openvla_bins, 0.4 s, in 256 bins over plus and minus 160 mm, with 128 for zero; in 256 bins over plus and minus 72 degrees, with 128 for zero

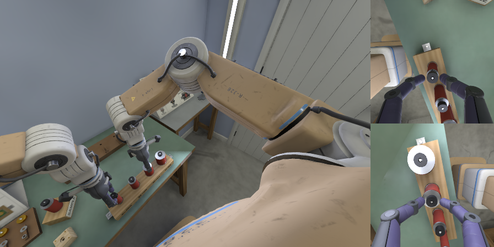R -170 181 544, 0 72 69, 57 57 -60, 27, tips 0 -22 146, 0 22 147. L -269 264 457, 0 72 69, -60 -55 58, 26, tips 0 22 146, 0 -21 147. Base. Camera 610, 0 -73 -69

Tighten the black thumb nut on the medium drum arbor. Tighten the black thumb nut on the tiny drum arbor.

128 128 128 128 70 73 54 128 128 128 128 128 128 127 128 128 128 69 72 54 128 128 128 128 128 128 128 128 128
